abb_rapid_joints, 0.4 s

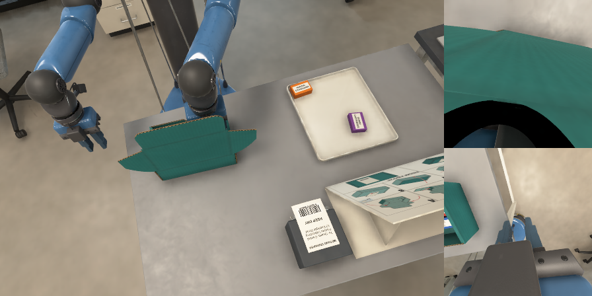R joints 10 -4 107 2 -95 -10, 434 -271 112, 14 1 -99, 1 -100 0, 28. L joints -23 11 90 0 -101 23, 470 52 112, -1 1 -100, 1 -100 -1, 58. Torso joints 798. Base. Camera 862 73 805, -43 0 -90, 19 98 -10
T_ROB_R: MoveAbsJ [9.9,-4.3,107.3,1.7,-95.0,-10.4], vmax, fine, tool0;
T_ROB_R: g_MoveTo 28.1;
T_ROB_L: MoveAbsJ [-22.9,11.1,89.5,-0.2,-101.0,23.2], vmax, fine, tool0;
T_ROB_L: g_MoveTo 58.3;
Set_torso [798.4];
Set_base [0.0,0.0,0.0];

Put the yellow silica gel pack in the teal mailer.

T_ROB_R: MoveAbsJ [10.0,-4.3,107.4,1.8,-95.0,-10.4], vmax, fine, tool0;
T_ROB_L: MoveAbsJ [-24.7,14.0,84.7,0.1,-98.9,25.1], vmax, fine, tool0;
T_ROB_L: g_MoveTo 52.4;
Set_base [0.0,-0.1,0.0];
